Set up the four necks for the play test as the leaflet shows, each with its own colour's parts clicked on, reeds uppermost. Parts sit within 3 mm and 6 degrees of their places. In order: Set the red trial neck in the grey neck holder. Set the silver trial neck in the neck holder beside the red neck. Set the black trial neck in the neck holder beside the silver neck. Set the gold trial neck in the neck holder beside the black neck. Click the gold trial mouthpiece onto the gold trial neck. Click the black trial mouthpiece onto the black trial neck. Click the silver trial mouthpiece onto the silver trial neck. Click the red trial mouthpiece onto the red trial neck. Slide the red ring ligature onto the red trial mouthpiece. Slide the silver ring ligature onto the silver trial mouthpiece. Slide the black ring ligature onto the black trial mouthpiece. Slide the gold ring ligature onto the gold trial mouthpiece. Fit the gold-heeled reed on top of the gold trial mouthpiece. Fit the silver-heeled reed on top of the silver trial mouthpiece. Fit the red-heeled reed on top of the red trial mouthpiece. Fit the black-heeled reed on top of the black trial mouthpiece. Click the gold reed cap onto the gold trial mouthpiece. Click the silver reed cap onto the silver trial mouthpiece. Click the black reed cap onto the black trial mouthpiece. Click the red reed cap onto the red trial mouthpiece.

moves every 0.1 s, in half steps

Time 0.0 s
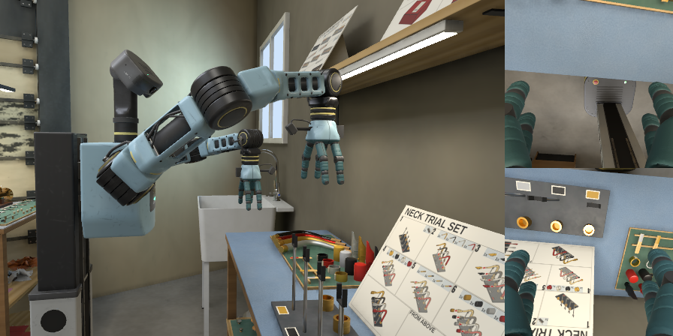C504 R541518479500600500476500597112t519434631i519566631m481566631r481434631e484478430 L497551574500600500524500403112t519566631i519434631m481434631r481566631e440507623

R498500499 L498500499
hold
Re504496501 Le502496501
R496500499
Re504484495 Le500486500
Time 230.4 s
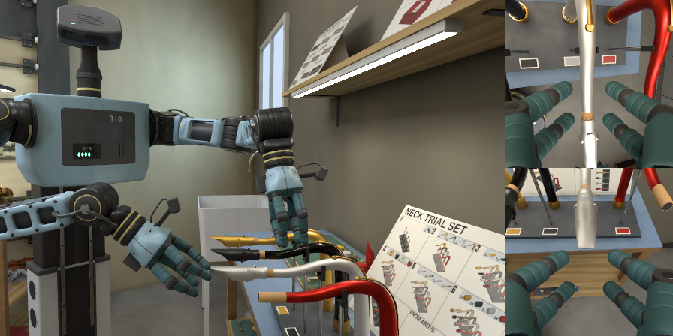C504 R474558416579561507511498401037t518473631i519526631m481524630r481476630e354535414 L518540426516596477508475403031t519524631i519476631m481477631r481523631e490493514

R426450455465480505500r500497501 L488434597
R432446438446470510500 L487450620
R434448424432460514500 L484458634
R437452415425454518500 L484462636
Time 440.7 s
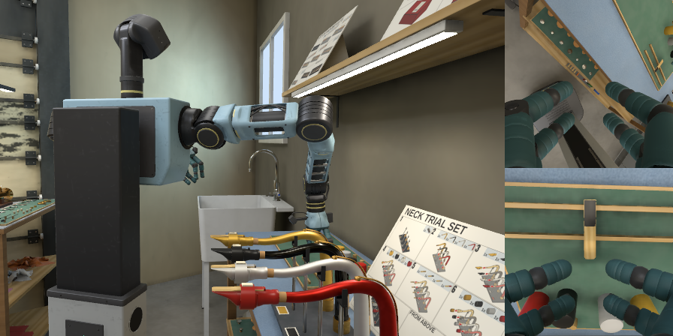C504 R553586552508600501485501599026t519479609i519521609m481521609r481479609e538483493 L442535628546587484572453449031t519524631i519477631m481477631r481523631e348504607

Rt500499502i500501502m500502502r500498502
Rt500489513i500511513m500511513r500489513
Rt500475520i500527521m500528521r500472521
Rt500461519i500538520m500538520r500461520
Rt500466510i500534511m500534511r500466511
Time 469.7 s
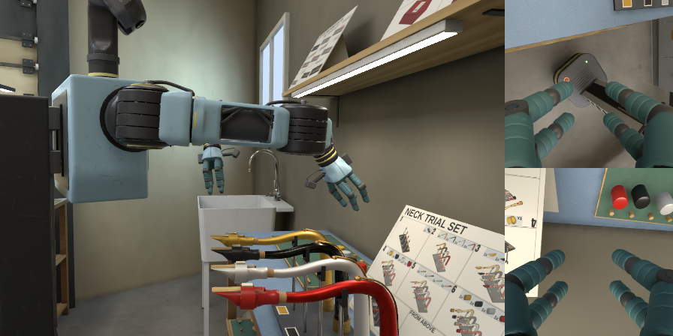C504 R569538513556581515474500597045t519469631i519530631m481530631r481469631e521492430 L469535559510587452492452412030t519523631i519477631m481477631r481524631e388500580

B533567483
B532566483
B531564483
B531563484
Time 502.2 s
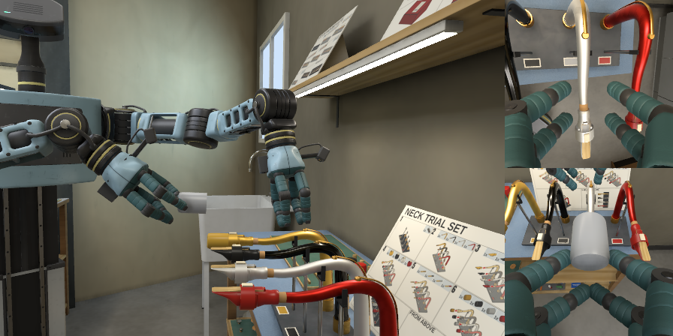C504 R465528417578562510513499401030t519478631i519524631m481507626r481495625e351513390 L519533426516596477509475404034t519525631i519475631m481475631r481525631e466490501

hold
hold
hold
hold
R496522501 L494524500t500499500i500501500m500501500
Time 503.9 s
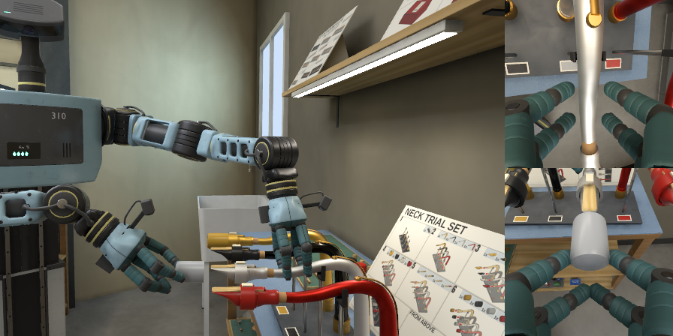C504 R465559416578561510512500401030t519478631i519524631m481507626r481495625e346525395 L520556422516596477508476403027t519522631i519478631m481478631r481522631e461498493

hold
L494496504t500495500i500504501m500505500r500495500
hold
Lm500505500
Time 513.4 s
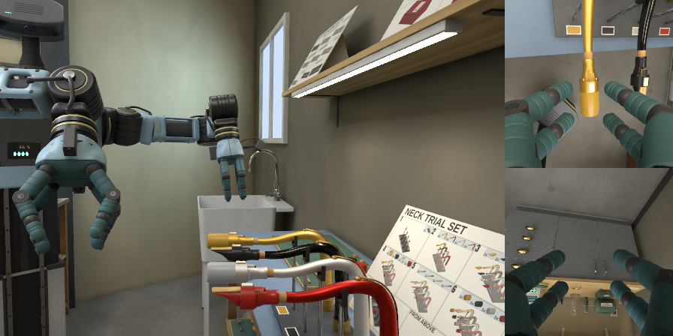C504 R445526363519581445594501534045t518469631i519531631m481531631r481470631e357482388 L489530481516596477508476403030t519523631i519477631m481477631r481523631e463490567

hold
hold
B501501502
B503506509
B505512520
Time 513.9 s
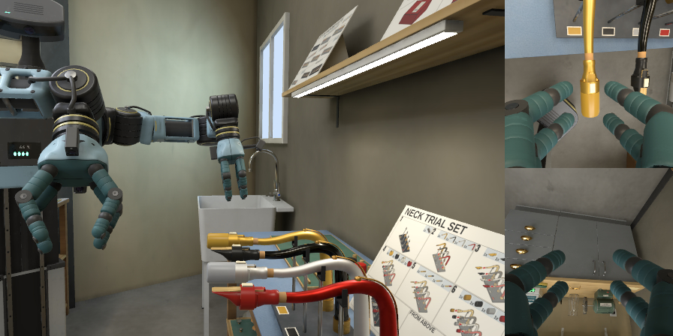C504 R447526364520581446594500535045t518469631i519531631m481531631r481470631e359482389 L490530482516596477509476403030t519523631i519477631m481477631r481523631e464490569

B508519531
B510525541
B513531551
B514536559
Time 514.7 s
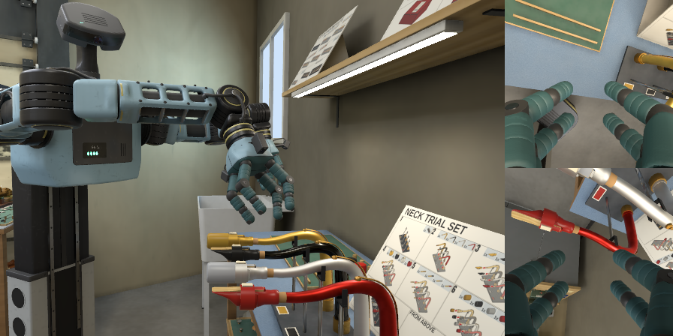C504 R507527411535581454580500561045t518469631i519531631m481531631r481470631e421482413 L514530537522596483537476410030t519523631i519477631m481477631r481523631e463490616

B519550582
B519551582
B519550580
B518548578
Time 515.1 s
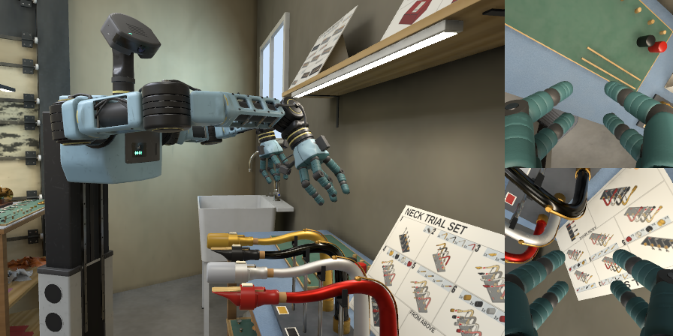C504 R548527469546581464560501580045t518469631i519531631m481531631r481470631e460482443 L522530592526596489559476423030t519523631i519477631m481477631r481523631e452490651

B517545574
B516542568
B515538561
B513533553
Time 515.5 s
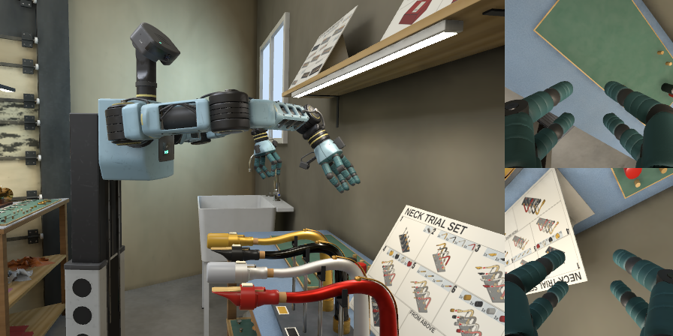C504 R568526519552581474543501590045t518469631i519531631m481531631r481470631e487482475 L517530634527596494574475437030t519523631i519477631m481477631r481523631e437490677

B511527544
B509521535
B506514525
B503508514
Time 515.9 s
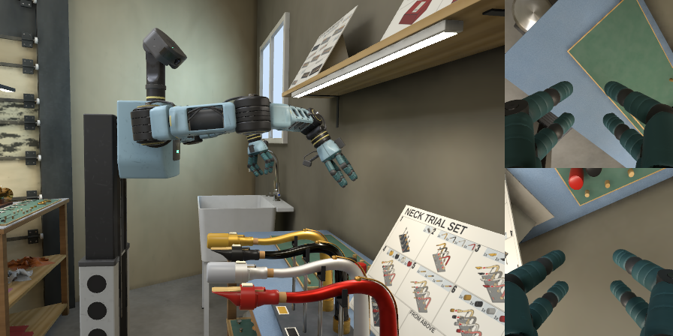C504 R574526547555581480533501594045t518469631i519531631m481531631r481470631e499482494 L511530656528596497580475445030t519523631i519477631m481477631r481523631e427490689

hold
hold
hold
hold
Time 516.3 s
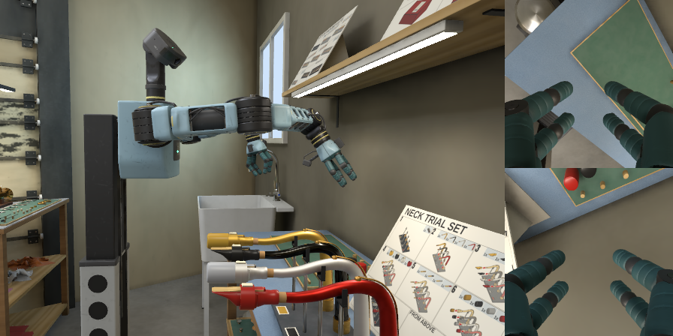C504 R574526547555581481532500595045t518469631i519531631m481531631r481470631e499482495 L510530656528596498580476446030t519523631i519477631m481477631r481523631e426490690

hold
R497498501
hold
hold
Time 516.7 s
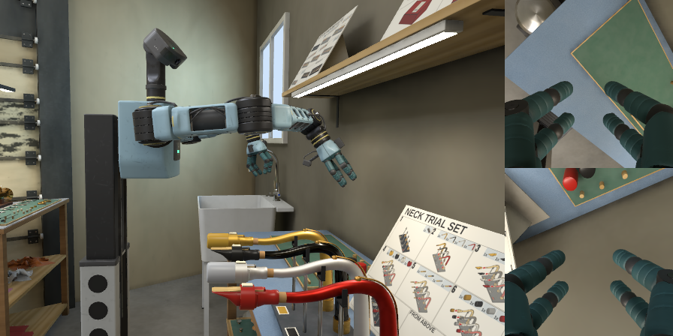C504 R574526548555581481532501595045t518469631i519531631m481531631r481470631e499482496 L510530657528596498581475446030t519523631i519477631m481477631r481523631e426490690

hold
hold
hold
hold
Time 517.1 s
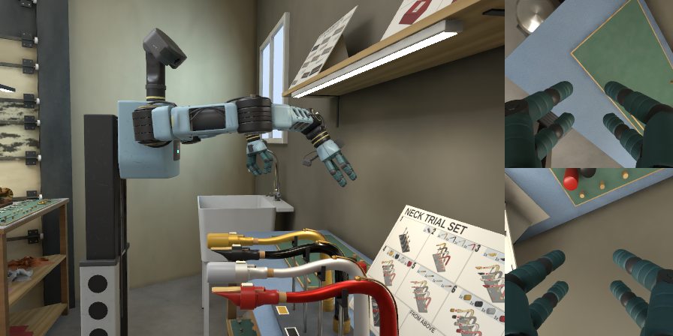C504 R574526548555581481532500595045t518469631i519531631m481531631r481470631e499482496 L510530657528596498580476446030t519523631i519477631m481477631r481523631e426490690

R499530496
R501564492
R501602492
R500620494
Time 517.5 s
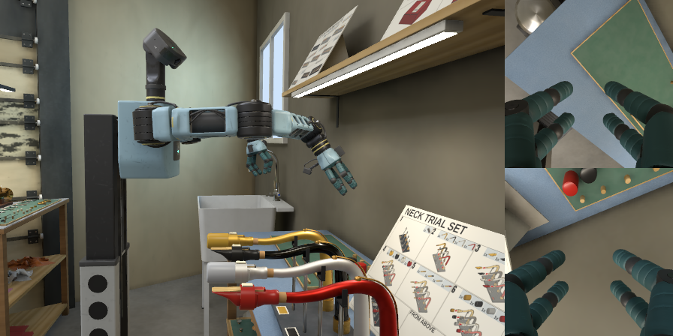C504 R575535547555581481532501595045t518469631i519531631m481531631r481470631e500486495 L510530657528596498581475446030t519523631i519477631m481477631r481523631e426490690

R499632497
R497636497e497560516
R496638499503500499500e496562524
R496634499e495560530
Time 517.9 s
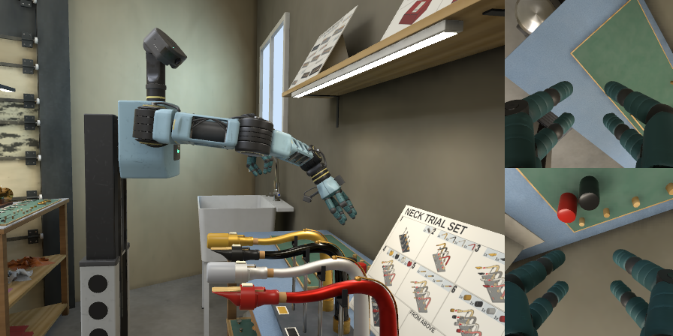C504 R575559547555581481532501595045t518469631i519531631m481531631r481470631e499496498 L510530657528596498580475446030t519523631i519477631m481477631r481523631e426490690

R496620499
R496600499
R497564497
hold
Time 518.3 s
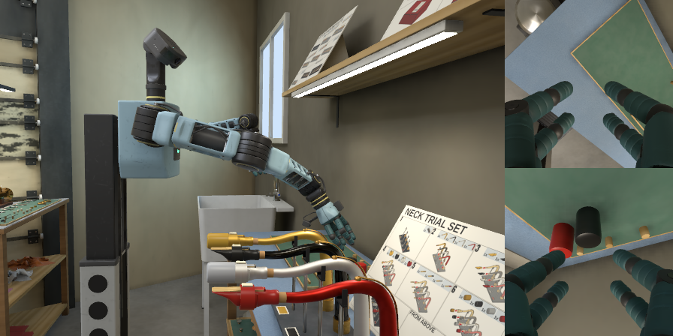C504 R575577547555581481533500595045t518469631i519531631m481531631r481470631e498505502 L510530657528596498581476446030t519523631i519477631m481477631r481523631e426490690

hold
R497500497500500500500
hold
hold
R508512496
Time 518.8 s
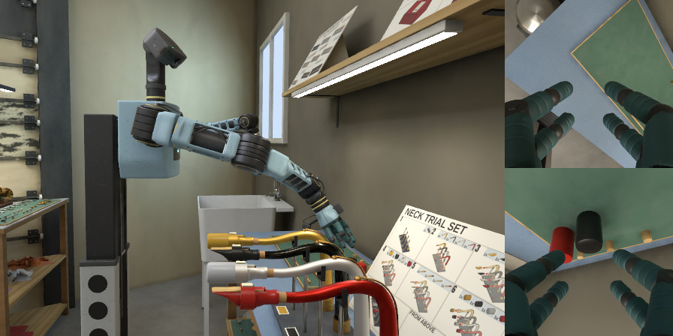C504 R575578547555581481533500595045t518469631i519531631m481531631r481470631e498506503 L510530657528596498581475446030t519523631i519477631m481477631r481523631e426490690

R517526493
R525538489
R527540488
R523536488
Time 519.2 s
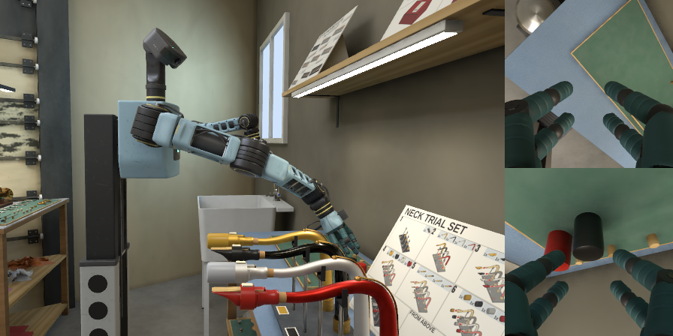C504 R579584546555582481533500594045t518469631i519531631m481531631r481470631e497509508 L510530657528596498581476446030t519523631i519477631m481477631r481523631e426490690

R520528492t500505500i500495500m500495500r500505500
R511518493
Rt500505500i500495500m500494500
Rt500504500i500495500m500495500r500504500
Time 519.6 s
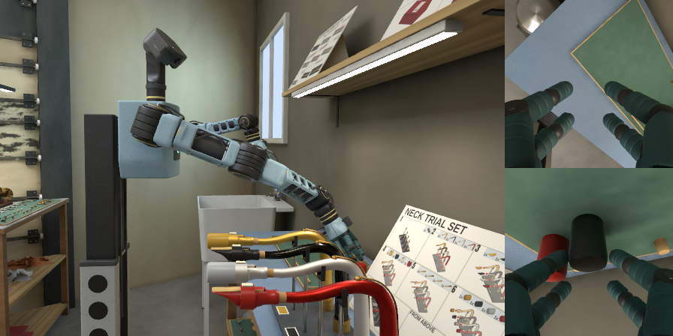C504 R581588545555581481533500595037t518474631i519527631m481527631r481474631e495512512 L510530657528596498581476446030t519523631i519477631m481477631r481523631e426490690

Rt500509498i500486497m500485496r500514497
Rt500520493i500470488m500470487r500530488
Rt500529486i500458477m500460476r500540477
Rt500534482i500452468m500462472r500538472
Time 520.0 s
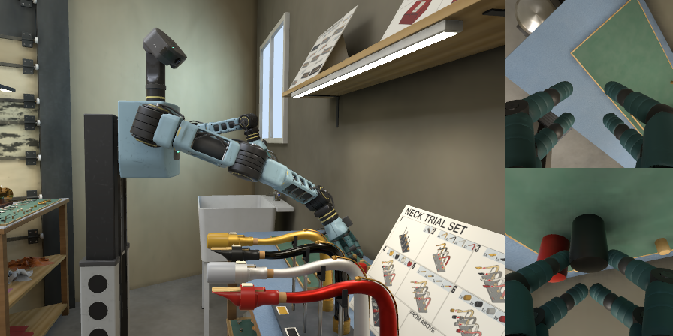C504 R581588545555581481533500595030t518478630i519524631m481505624r481494625e495512512 L510530657528596498581476446030t519523631i519477631m481477631r481523631e426490690

R497494497i500452467m500473480r500527479 L501498496t500502500i500498500m500498500r500502501
R497480497t501535481i500449464m500471478r500529477 L527500488500504500500
R497458497 L557502479500508500500t500502500
R496428499502502501500r500530477 L590504468500514500500r500501500
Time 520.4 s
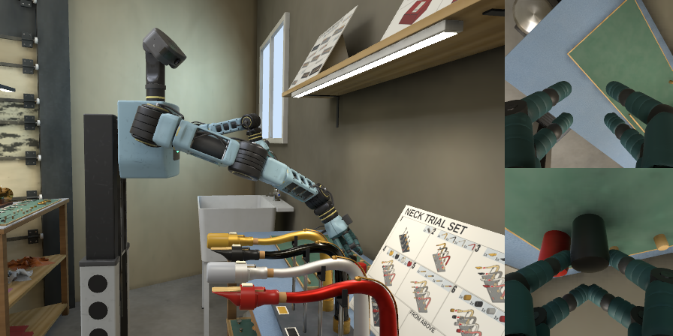C504 R581587545555581481533500595029t518479630i519524631m481504624r481495624e496511510 L512530656528596497580475445033t519524631i519475631m481475631r481525631e431491689

R495406503504504501500e517448461 L612506460501516498500
R482398515516514503500e515446461 L624506456501518498500
R467404529530528505500e509452465 L628504455501518498500
R447420546548544509500 L628504455501518498500
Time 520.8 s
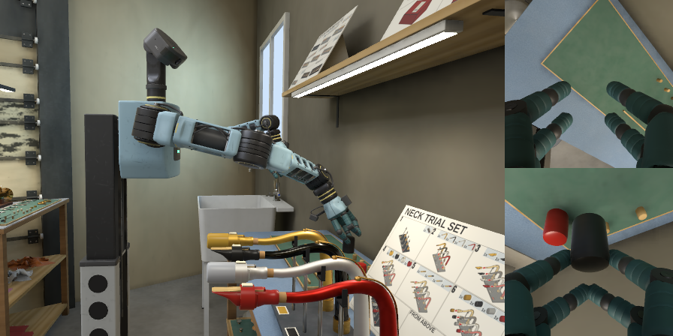C504 R579570547553583484539493592029t519479630i519524631m481504625r481495625e499502503 L535531649526596494574476437034t519525631i519475631m481475631r481525631e451495682

R435436559559556513500 L628504455501518496500
R429446565567562515500 L630506456501518496500
R427450569571564514500 L627506457501518496500
R425454568571564514500 L614504459503516497500
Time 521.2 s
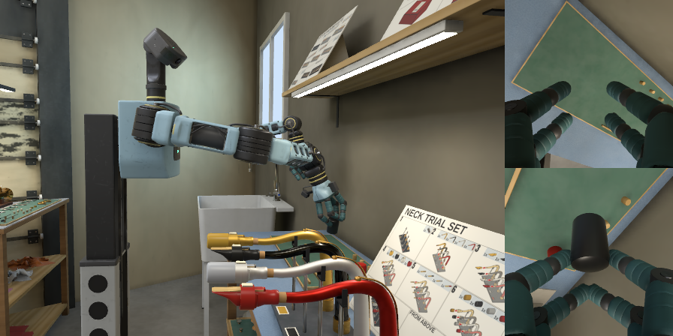C504 R568560559544590500568467565029t519479630i519524631m481504625r481495625e499501497 L557533642525596490566475429034t519525631i519475631m481475631r481525631e470494666

R425454568571566514500e491516468 L593502465504514495500
R423454570571566514500e492516472 L558500477
R422454572571564514500
R422454572573564515500t499534482i501449463r500530476
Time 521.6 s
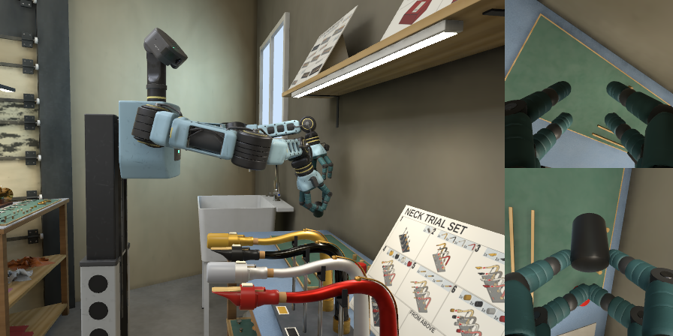C504 R555552571541589521588455518029t519479630i519524631m481504625r481495625e497503491 L570533637526596490561476425034t519525631i519475631m481475631r481525631e479491651

R422456574573564515500
R422456572571564514500
R422456572571564514500
R422458572571564514500 L498500499500500500500
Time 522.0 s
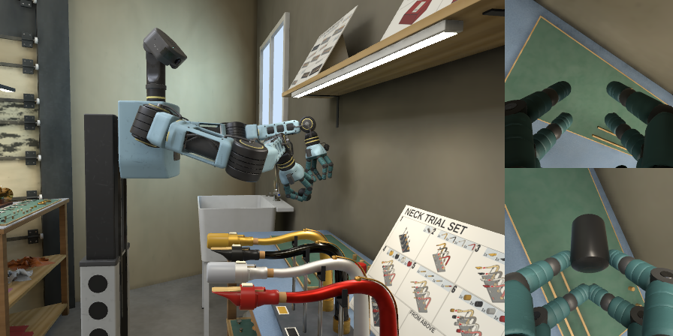C504 R542544584546579541588466466029t518478630i519524631m481504625r481495625e495511489 L570533637526596490561475425034t519525631i519475631m481475631r481525631e479491651

R425458570571562514500e483554526 L496498499
R430460566563558512500
R440466554554548509500
R459478535536532505500
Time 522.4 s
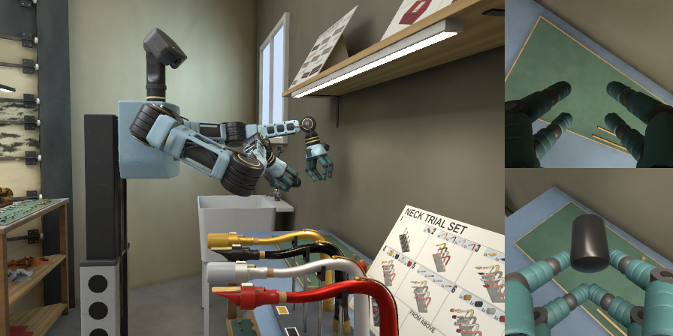C504 R531537596557565550571493429029t518479630i519524631m481504625r481495625e492520494 L570533637526596490561475425034t519525631i519475631m481475631r481525631e480491651

hold
hold
hold
hold
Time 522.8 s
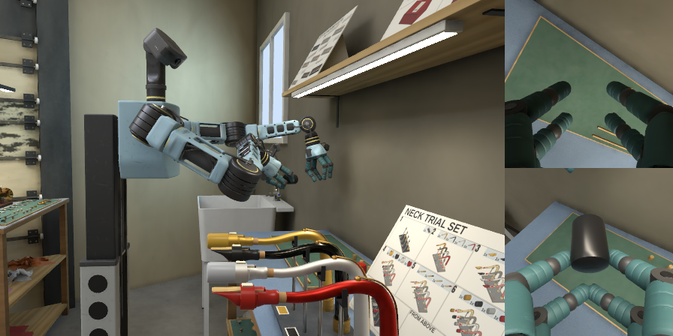C504 R529536598560562552566500424029t518478630i519524631m481504625r481495625e491522496 L570533637526596490561475425034t519525631i519475631m481475631r481525631e480491651

hold
hold
L494498498
hold
hold
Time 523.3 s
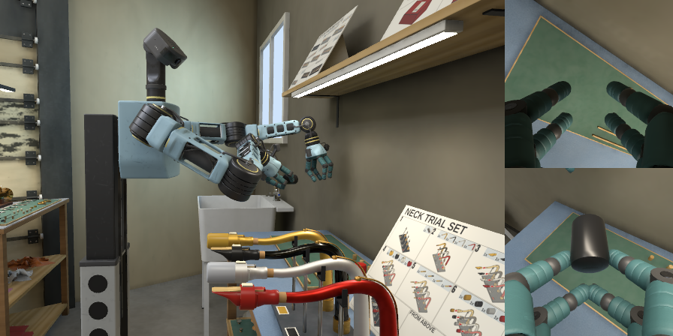C504 R529536598560562552566500425029t518478630i519524631m481504625r481495625e491522496 L570533637526596490561475425034t519525631i519475631m481475631r481525631e479491651

hold
B499498498
B495493493
L495498496 B490485485
B484476477
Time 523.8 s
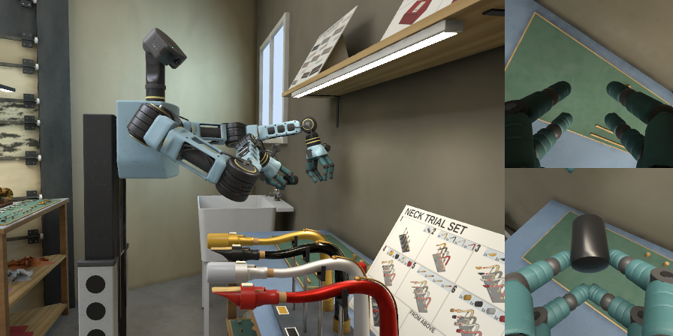C504 R528536594561562550564499423029t518478630i519524631m481504625r481495625e488522491 L570534632526596489560475424034t519525631i519475631m481475631r481525631e480491646

Ri501449462 B479468469
B474462462
B470456456
B466451451
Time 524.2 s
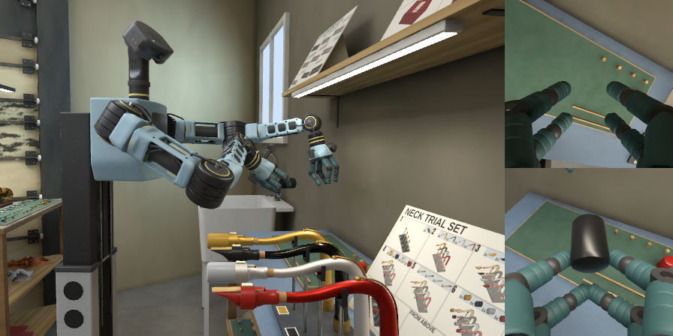C504 R522536562566562543555500417029t518478630i519524631m481504625r481495625e471522466 L568533596525596487551475418034t519525631i519475631m481475631r481525631e479491622

B463448448
B461445445
B460443442
B459442441
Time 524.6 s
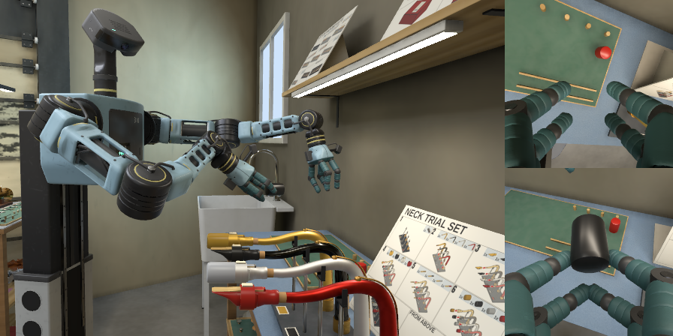C504 R507536520572562532541500409029t518478630i519524631m481504625r481495625e441522433 L557533546522596483537475411034t519525631i519475631m481475631r481525631e474491585

B459443442
B460445445
B463448447
B466451451
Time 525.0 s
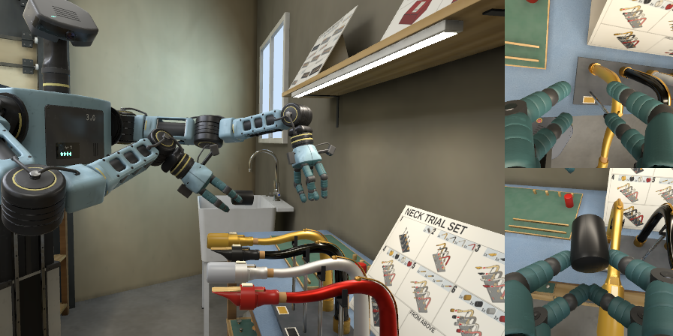C504 R486536483576561522528500404029t518478630i519524631m481504625r481495625e404522404 L540533501520596480524476406034t519525631i519475631m481475631r481525631e463491548

B470456456
B474462462
B479469469
B484476476
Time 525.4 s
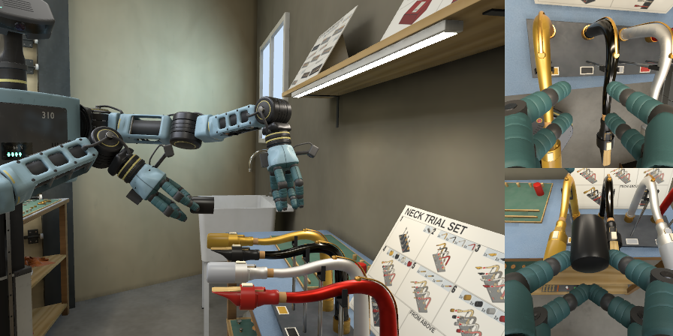C504 R463536452578561511515500401029t518478630i519524631m481504625r481495625e377522388 L519533463517596478511476404034t519525631i519475631m481475631r481525631e451491524

B489484484
B495492492
hold
hold
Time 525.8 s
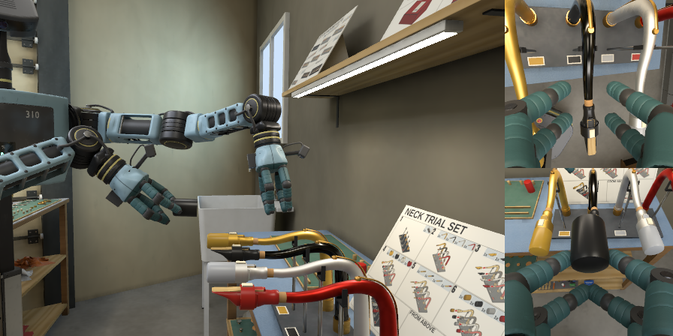C504 R458536446578561509511500401029t518478630i519524631m481504625r481495625e369522384 L514533455516596477508476403034t519525631i519475631m481475631r481525631e447491518

hold
hold
hold
hold
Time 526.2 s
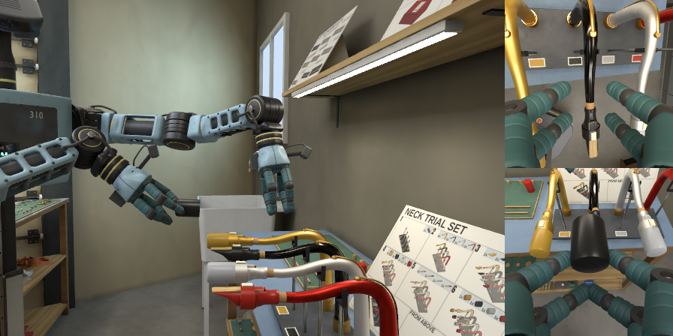C504 R459536447578562509511500401029t518478630i519524631m481504625r481495625e369522384 L515533456516596477508475403034t519525631i519475631m481475631r481525631e448491518

hold
hold
hold
L496498501
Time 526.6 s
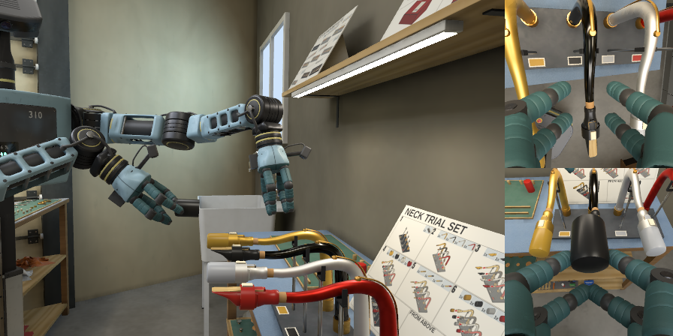C504 R459536447578562509511500401029t518478630i519524631m481504625r481495625e369522384 L515533456516596477508475403034t519525631i519475631m481475631r481525631e448491518

Rt500534483i501449461m500471476
hold
R498504499 L496506499t500498499i500503499m500502499r500498499
R501520496 L498528493t500489496i500517495m500516495r500484495
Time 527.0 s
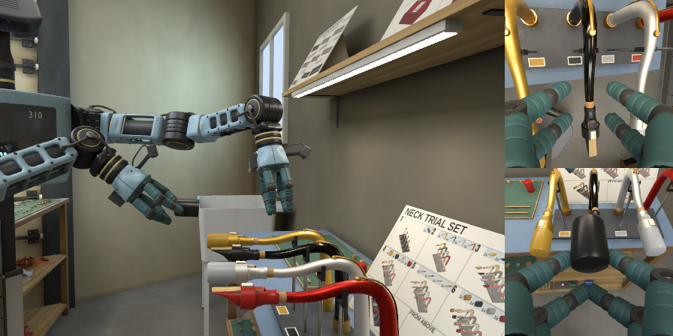C504 R458536447578562509511500401029t518478630i519524631m481504625r481495625e369522384 L515533456516596477508475403033t519524631i519475631m481475631r481525631e448491518

R504540495500502500500 L499554485t500497499i500504499m500503499r500496499
R505558491 L500578479t500486496i500521493m500520493r500479493
R507570490500502500500 L501584477t500504502i500494502m500495502r500505502
R508574488500502500500e484522503 L500580481
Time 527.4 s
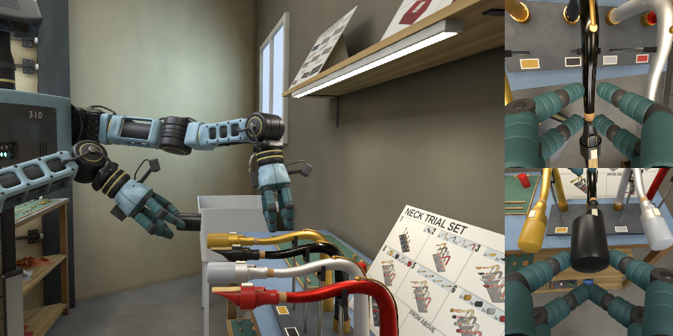C504 R460545445578562508511500401029t518478630i519524631m481504625r481495625e367526385 L515545453516596477508475403008t519514628i519489627m481488627r481511627e446495513

R507574490500504500500e486520506 L501564484
R505568491e487518506 L502550488m500494502
R502554492 L501534492500500500500
R499534496 L497520497
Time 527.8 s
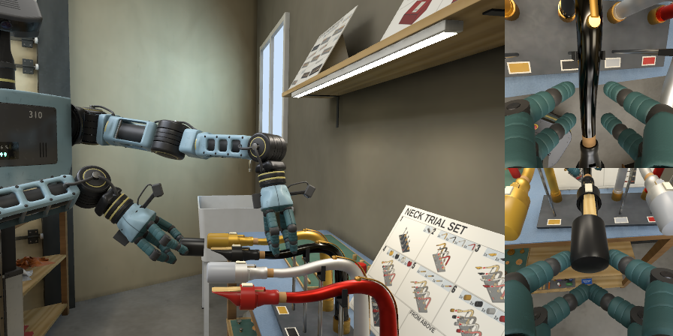C504 R462557444578562507509500400029t518478630i519524631m481504625r481495625e364529386 L516555450515596477508475403027t519522631i519479631m481479631r481521631e444497505

R499514497
hold
hold
hold
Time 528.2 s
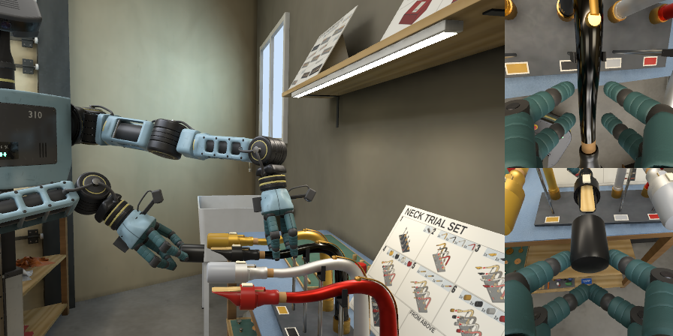C504 R462559443578562507509500400029t518478630i519524631m481504625r481495625e364530386 L517556449515596477508475403027t519522631i519478631m481478631r481521631e443497503

hold
hold
L492496504
hold
hold
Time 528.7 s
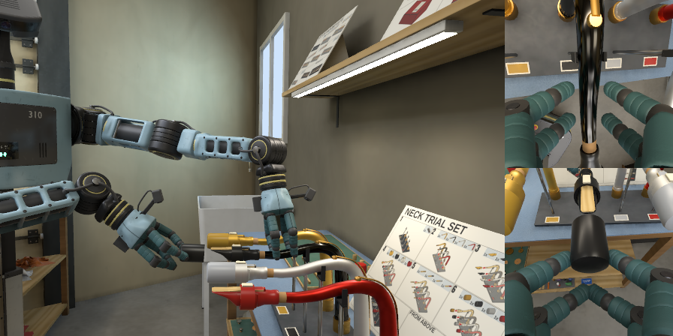C504 R462559443578562507509500400029t518478630i519524631m481504625r481495625e364530386 L517556450516596477508476403027t519522631i519478631m481478631r481521631e443497504

hold
hold
L491498501t500495500i500504500m500504500r500496500
hold
Li500504500m500505500r500496500
